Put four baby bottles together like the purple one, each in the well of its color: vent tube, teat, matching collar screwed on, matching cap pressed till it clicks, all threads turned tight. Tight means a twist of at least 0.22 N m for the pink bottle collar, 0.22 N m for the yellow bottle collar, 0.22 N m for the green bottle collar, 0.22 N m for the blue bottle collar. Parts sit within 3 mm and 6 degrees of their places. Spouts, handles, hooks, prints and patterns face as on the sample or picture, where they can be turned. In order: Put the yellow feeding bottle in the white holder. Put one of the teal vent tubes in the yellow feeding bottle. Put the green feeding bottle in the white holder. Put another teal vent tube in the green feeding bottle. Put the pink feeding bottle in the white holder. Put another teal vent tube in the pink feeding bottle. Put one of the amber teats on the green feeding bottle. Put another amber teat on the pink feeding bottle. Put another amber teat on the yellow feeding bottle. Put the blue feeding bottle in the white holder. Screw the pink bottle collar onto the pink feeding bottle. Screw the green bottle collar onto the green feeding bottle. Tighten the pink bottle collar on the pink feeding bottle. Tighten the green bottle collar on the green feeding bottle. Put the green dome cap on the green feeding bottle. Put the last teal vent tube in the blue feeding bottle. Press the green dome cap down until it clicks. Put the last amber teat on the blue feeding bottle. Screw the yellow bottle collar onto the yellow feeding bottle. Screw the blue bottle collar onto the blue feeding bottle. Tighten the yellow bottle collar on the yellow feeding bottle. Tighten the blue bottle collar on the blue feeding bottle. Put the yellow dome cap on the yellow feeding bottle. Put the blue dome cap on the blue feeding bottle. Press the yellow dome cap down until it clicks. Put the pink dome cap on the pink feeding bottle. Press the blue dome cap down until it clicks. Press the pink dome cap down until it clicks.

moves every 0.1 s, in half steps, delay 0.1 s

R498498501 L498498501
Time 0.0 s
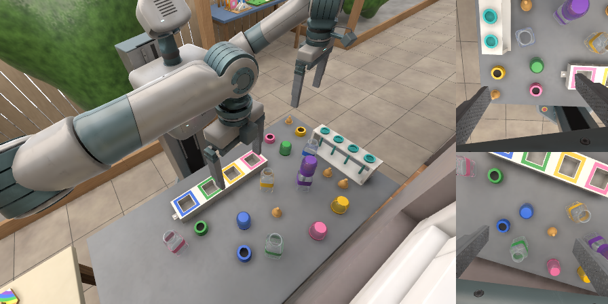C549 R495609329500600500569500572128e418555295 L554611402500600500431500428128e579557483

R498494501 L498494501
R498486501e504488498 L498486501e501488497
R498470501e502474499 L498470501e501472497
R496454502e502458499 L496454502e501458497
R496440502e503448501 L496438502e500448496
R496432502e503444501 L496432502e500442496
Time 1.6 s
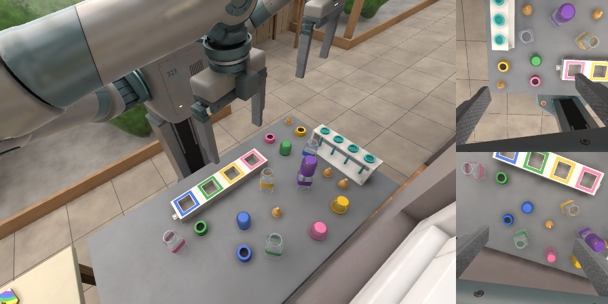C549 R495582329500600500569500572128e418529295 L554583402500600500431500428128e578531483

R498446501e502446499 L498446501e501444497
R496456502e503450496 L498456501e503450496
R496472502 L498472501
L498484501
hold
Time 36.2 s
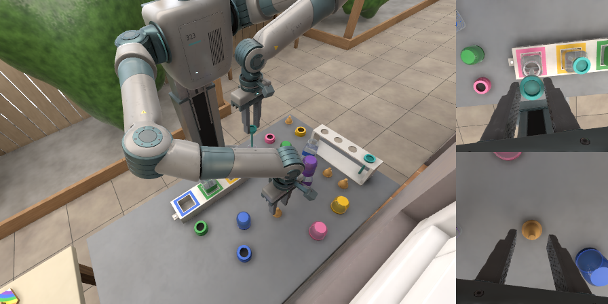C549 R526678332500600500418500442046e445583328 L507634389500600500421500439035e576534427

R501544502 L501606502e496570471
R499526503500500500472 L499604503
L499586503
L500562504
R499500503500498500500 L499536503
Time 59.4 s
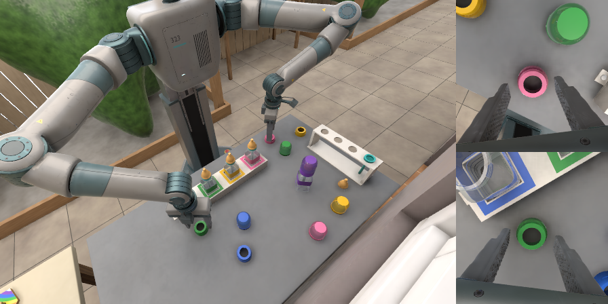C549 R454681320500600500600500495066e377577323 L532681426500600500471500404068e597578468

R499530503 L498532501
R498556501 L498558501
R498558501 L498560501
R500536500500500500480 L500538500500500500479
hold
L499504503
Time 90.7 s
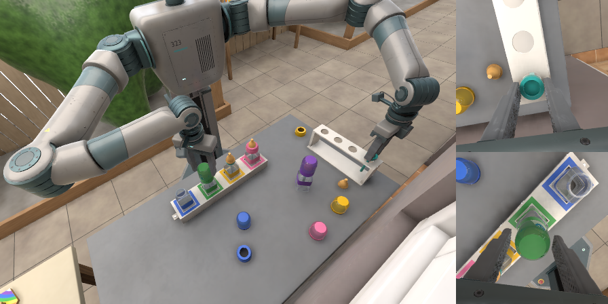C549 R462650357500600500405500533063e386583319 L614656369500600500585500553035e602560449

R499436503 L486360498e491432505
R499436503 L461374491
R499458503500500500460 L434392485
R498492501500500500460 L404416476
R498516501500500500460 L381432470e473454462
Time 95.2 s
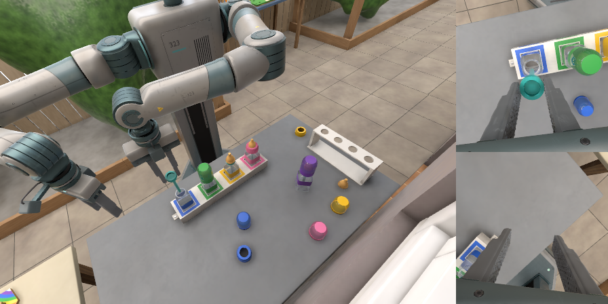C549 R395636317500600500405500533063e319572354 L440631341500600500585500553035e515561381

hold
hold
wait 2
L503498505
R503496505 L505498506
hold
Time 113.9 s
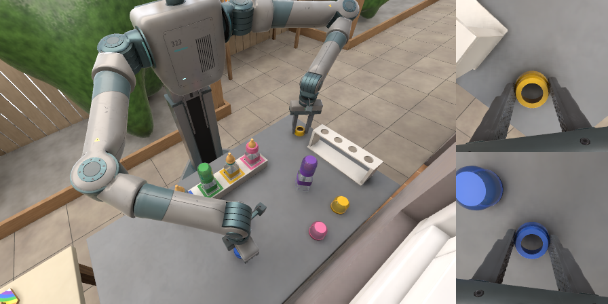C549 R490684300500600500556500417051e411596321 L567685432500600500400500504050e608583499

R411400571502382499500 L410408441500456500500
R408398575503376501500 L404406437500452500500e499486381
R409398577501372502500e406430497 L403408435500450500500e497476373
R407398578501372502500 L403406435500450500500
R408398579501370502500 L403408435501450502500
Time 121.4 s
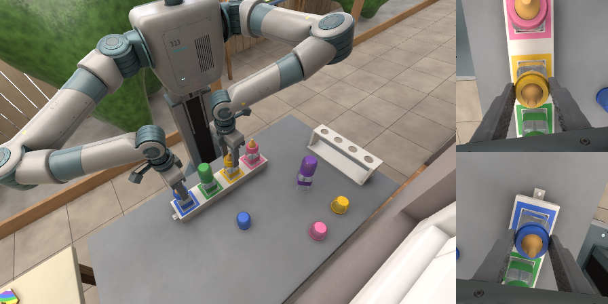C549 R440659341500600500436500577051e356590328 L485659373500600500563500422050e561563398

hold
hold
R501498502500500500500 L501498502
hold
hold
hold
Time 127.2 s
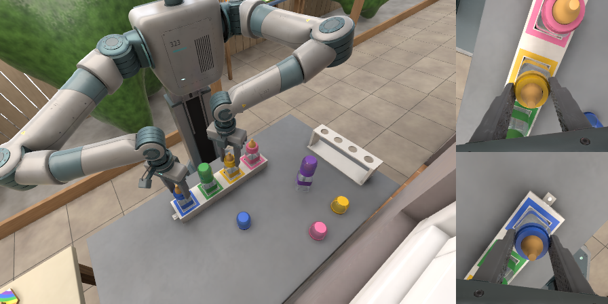C549 R440660341501600500414501552051e356590329 L485660373499600500585501447051e562565398

hold
hold
hold
hold
hold
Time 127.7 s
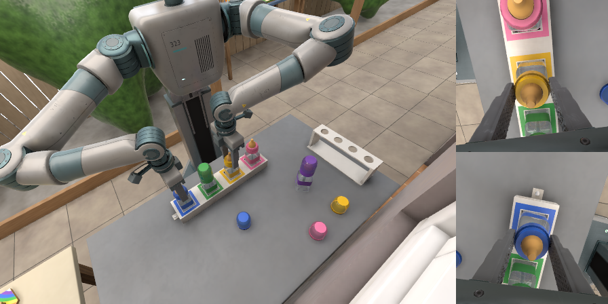C549 R440660341501600500439501579051e355591329 L485660373499600500560501420051e561564398

R500498504501500502510 L501498502499500498510
R500498504501494502500 L501498502499492498500
R500498504501454502500 L499498503500454500500
R501498502500410500500 L499498503500410500500e503506501
R501498502500374500500 L501498502500374500500
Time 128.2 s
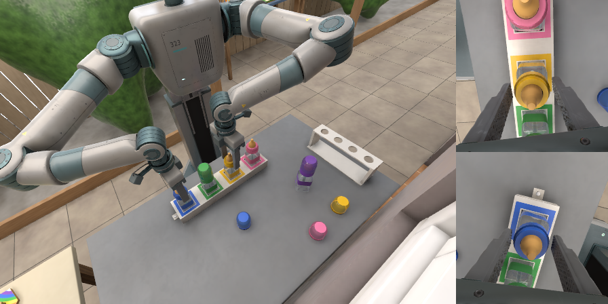C549 R440660341500600500430500571061e356591329 L485660373500600500569500427061e561564398

R501498502500358500500e504486495 L501498502500358500500
R501498502500350500500 L501498502500350500500
R501498502499348498500 L501498502500348500500
R501498502499348498500e503486496 L500500504500348500500e504512498
R499498503499348498500 L500500504500348500500
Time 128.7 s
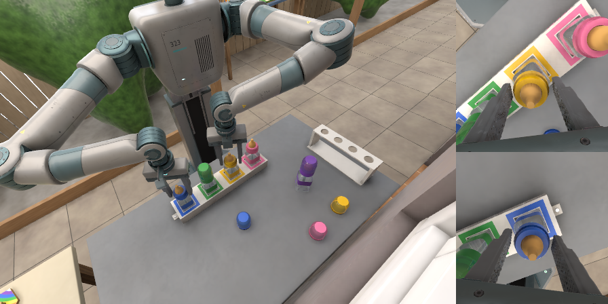C549 R440660341500600500401500483061e356589328 L485660373500600500599500515061e562566398

R500498504500348500500 L500498504500348500500
R502498504500348500500 L501498502500348500500
R502498504500348500500e504486495 L501498502500348500500e503516501
R501498502500348500500 L501498502500348500500
R501496502500346500500 L499500503500348500500
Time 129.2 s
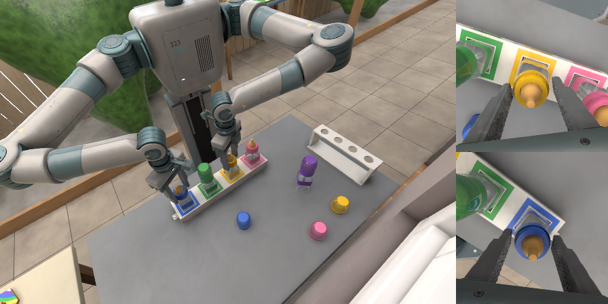C549 R440660341500600500464500407061e357587328 L485660373500600500538500593061e563569398

R499498503500346500500 L500500504500346500500e503514501
R500498504500348500500e503486496 L499498503500346500500
R501498502500348500500 L501498502500348500500
R499498503500348500500 L501498502500348500500
R501498502500348500500 L502498504501348502500
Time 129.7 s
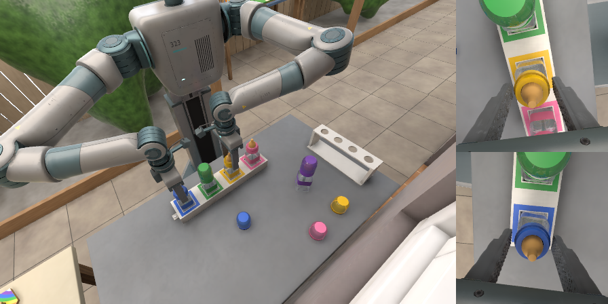C549 R440660341500600500562500422061e357584327 L485660373500600500439500579061e563571399

R501498502500348500500e501488497 L502498504501348502500
R502498504500354500500 L500498504500354500500
R502496504500392500500 L499498503500392500500
R500498504500438500486 L499500503500438500486
L501498502500474500500
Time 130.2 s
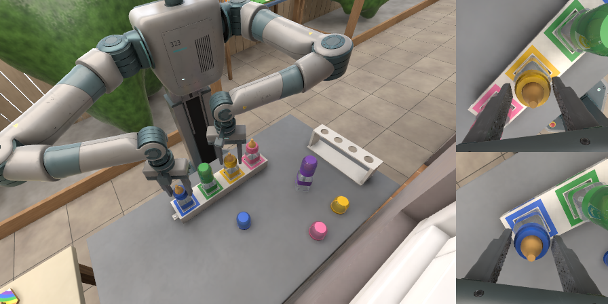C549 R440660341500600500600500502056e357582327 L485660373500600500400500499061e564576399

R499498503500498500500 L501498502500498500500
R501498502500544500500 L501498502500544500500
R501498502500590500495e502502499 L501500502500590500500e497484499
R501498502500626500500 L501500502500626500495
R499498503500642500500 L501500502498644501500
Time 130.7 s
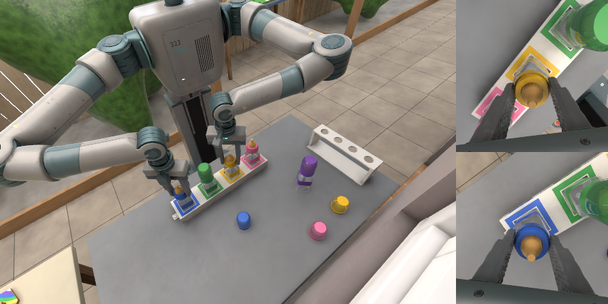C549 R440660341500600500598500481051e357582327 L485660373500600500402500520050e564576399

R499498503500648500500 L502500504498650501500
R499500503500652500500e501512502 L502500504498652501500e496480500
R499500503501652502500 L499500503500652500500
R499500503501654502500 L499500503499652498500
R500500504501652502500 L500500504499652498500
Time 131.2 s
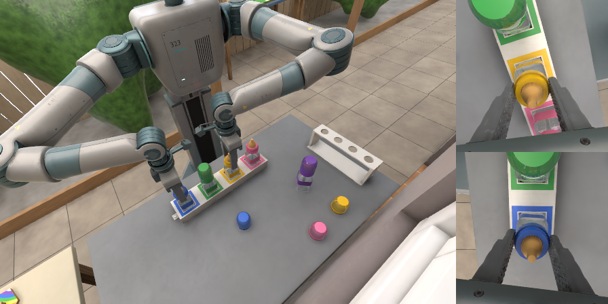C549 R440660341501600500537500407051e356584327 L485661373499600500465500594050e563572399

R500500504501652502500e503512501 L502500504500652500500
R500500504501652502500 L502500504500652500500
R500500504501654502500 L502500504500654500500e494482497
R500500504500654500500 L502500504500654500500
R500500504500654500500 L502500504500654500500
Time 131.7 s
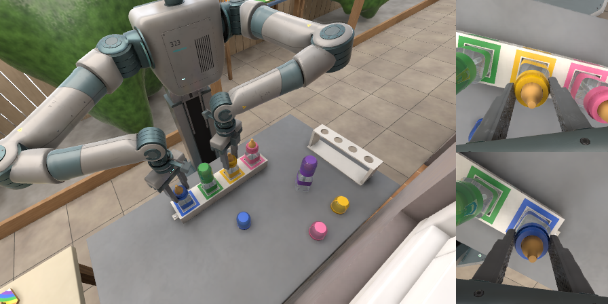C549 R440660341500600500439500421051e356587328 L485661373500600500563500578050e562569398

R502500504500652500500e501516502 L502500504499652498500
R501500502501650502500 L502500504500650500500
R501500502501638502500 L502500504500638500500
R501500502501622502500 L502500504500620500500e491488496
R501498502498598501500 L503500505499600498500
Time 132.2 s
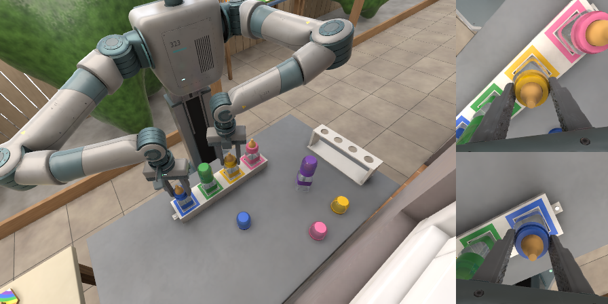C549 R440661342500600501400500508051e356590328 L485661373500600500600500491052e562566398

R498498501498578501500 L503498505499578498500
R499498503498552501500 L502498504500552500500
hold
hold
hold
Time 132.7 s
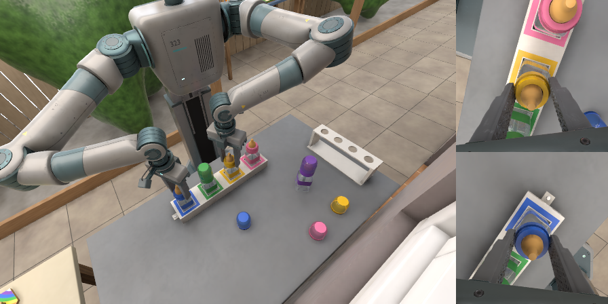C549 R440661341500600500412500547051e356591329 L485661373500600501588500452051e561564397

hold
hold
R499498503500502500514 L503498501498504501513
R499496503 L503496501
R501480502 L503482501
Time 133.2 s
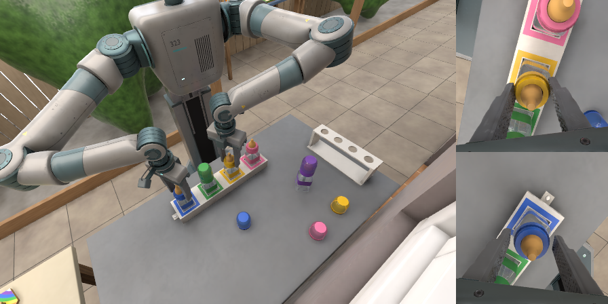C549 R440661341500600500412500548064e356591329 L485661373500600500587500451050e561564397

R504458503 L503460501500502500500
R507420501e510460488 L504422500500500500500
R509390500e512446485 L507394496500496500500
R522380495e529442478 L516382487500488500500
R538394491e545450474 L526392473500478500500
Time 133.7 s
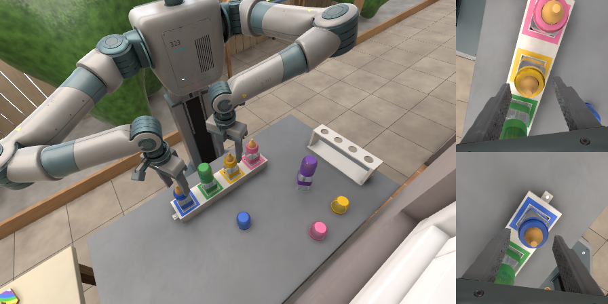C549 R441649341501600500413501549064e357586327 L486649372500600500587500451063e562558399

R571436481 L549430452500460500500
R600480471501500502503 L570472432500446500500
R620522462 L591510419500432500500e531512520
R626550461 L604534414500426500503e529526517
R623574463 L611544415500420500500e529530517
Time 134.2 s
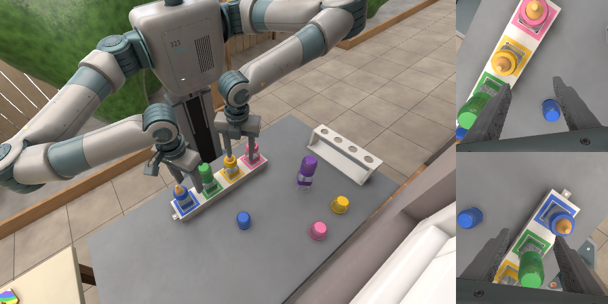C549 R457641336500600501413499549067e372582321 L497640361500600500598501480063e567551404

R618588466 L614550420499418498500
R611600467 L620550427499416498500
R611604467 L624552431499416498500
R608606469 L630552437497416499500
R603600469 L633552444497416499500e523542515
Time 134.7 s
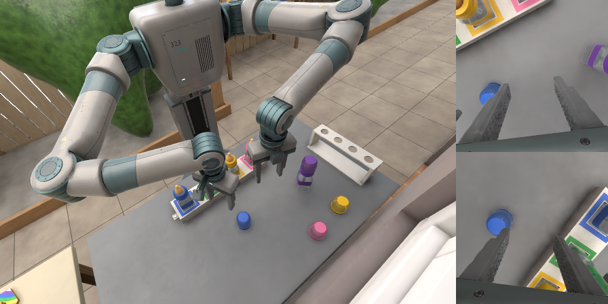C549 R479659329499600501413499549067e394591319 L520650345499600501593500536066e573558407

R585584474 L636552454499416498500e522540516
R564562480 L637552460499414498500e519538515
R537538490 L639552468499416498500
R518518495 L640552475499416498500
L644550482499418498500
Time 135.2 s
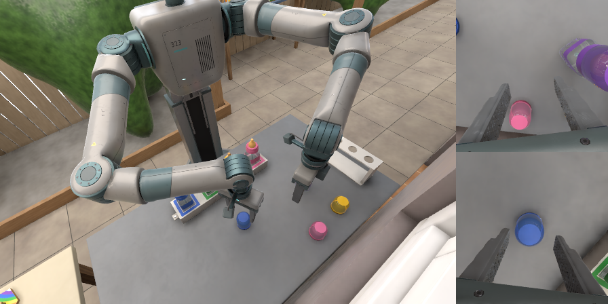C549 R494672324499600501413499549067e409599321 L547661336499600501559500581066e577566411

L643550489499418498500
L639548495499420498500e510544511
L634546502499426498500e508542511
L611536505499440498500e503530505
L584526506499456498500e500528504
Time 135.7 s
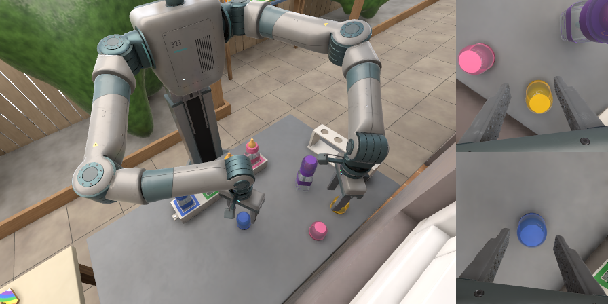C549 R494673324500600500413500549067e409600322 L574671334499600501508499600066e581574414

L549514504499474498500
L522506504499486498500
hold
L501498502
hold
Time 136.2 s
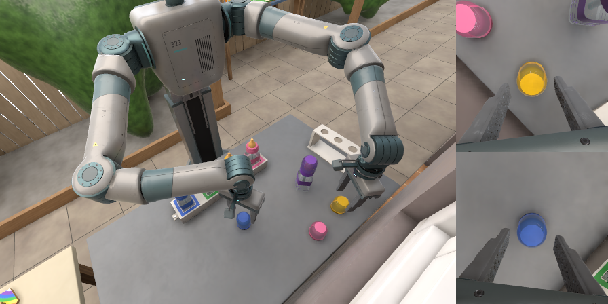C549 R494673324500600500413500549067e409600322 L583674335499600500492500600066e582577415

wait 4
R498498501 L496496502
hold
hold
hold
R498532501 L497530504
R498562501 L497560504
R498564501 L497562504
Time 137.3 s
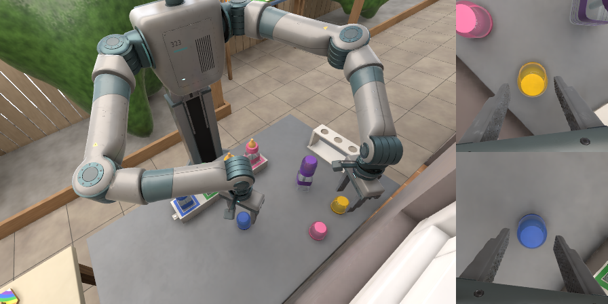C549 R494675324500600500413500549067e409600322 L583675334500600500492500600066e582577415

R500540500500500500480 L498540501499500498481
L498514501
hold
L497500504500500500500
R497498504 L497498504
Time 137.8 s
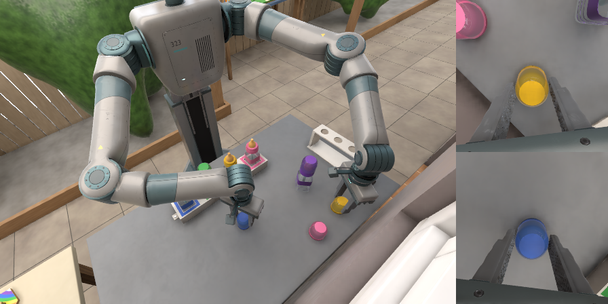C549 R494682324500600500413500549050e410604323 L582682334500600500492500600050e580583414

R491486505 L490490503
R481468507 L476478501
R462438513 L448460500e495472491
R439412521 L419444500e493458486
R420394528e426444484 L394434499e491448482
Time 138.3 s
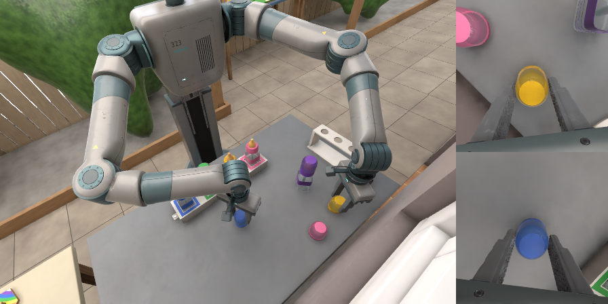C549 R491676325500600500413500549050e407603322 L578679334500600500492500600050e581581414

R408386532e420436485 L377432503e485450481
R405382534500500500500 L370432509
R403382535 L368434515
R403382535 L369434521e478452480
R401384536 L369432525e476450481
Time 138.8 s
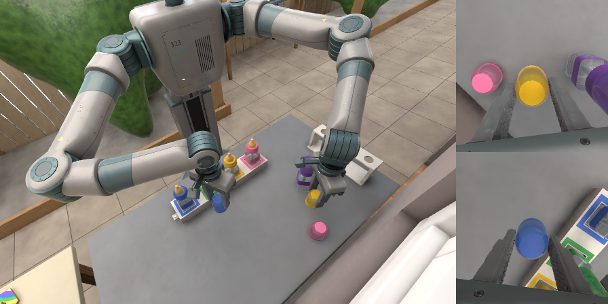C549 R473655330501600500413501549050e390591319 L554666335500600500492500600050e579570412

R397392536 L371432533e474446480
R393404537 L372432540e471446479
R386432541 L375432545
R383458543 L377432550
R396482538 L381432557
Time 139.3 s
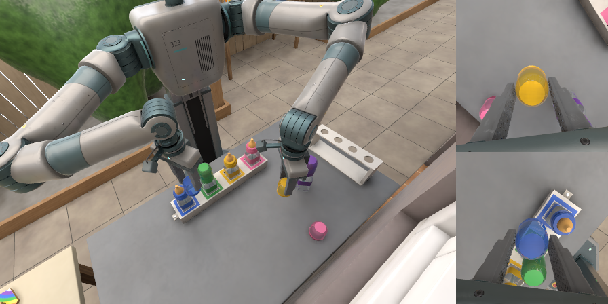C549 R453636337501600499413501549050e372580321 L529653341501600500492500600050e574558408

R419492531 L383432565e470448486
R450498521 L388432572e468446487
L391434577e467444488
L394442582e464448487
L397450588e461452486
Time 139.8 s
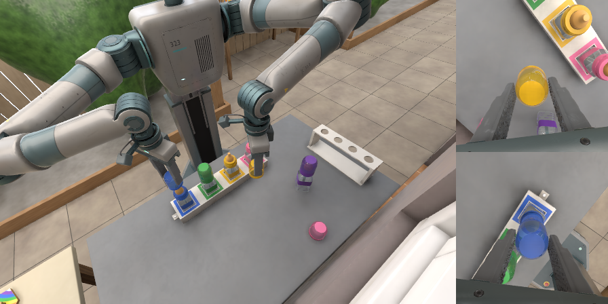C549 R440635341500600500413500549050e357578326 L506640353501600500492500600050e569547406

L399468593e459464483
L405482595e459470481
L423494581
L443498564
L467500540
